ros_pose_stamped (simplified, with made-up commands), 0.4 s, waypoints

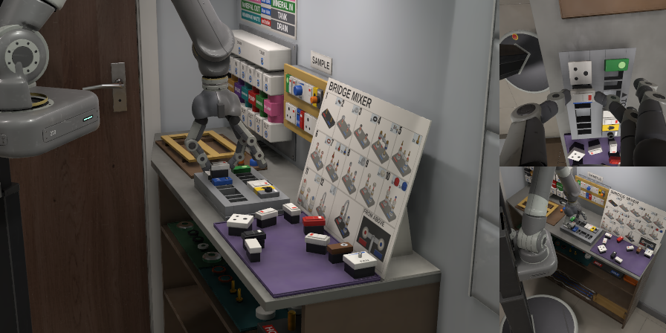R 349 356 85, 3 2 -100, 82 57 3, 39, tips 0 -32 175, 30 98 175, 0 30 177, -30 98 176. Base. Camera 1068 -1284 633, -35 89 -30, 93 36 0
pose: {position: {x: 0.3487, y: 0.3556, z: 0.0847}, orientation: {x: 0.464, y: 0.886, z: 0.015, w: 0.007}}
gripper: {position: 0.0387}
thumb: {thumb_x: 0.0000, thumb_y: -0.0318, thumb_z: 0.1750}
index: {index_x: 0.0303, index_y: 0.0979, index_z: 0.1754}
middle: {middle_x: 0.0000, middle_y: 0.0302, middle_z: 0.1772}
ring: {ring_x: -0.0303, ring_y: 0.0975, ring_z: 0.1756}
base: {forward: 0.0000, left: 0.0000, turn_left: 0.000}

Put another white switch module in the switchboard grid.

pose: {position: {x: 0.3479, y: 0.3541, z: 0.0724}, orientation: {x: 0.464, y: 0.886, z: 0.015, w: 0.007}}
gripper: {position: 0.0231}
thumb: {thumb_x: 0.0000, thumb_y: -0.0122, thumb_z: 0.1690}
index: {index_x: 0.0303, index_y: 0.0980, index_z: 0.1753}
middle: {middle_x: 0.0000, middle_y: 0.0006, middle_z: 0.1666}
ring: {ring_x: -0.0303, ring_y: 0.0987, ring_z: 0.1751}
base: {forward: 0.0003, left: 0.0000, turn_left: 0.000}
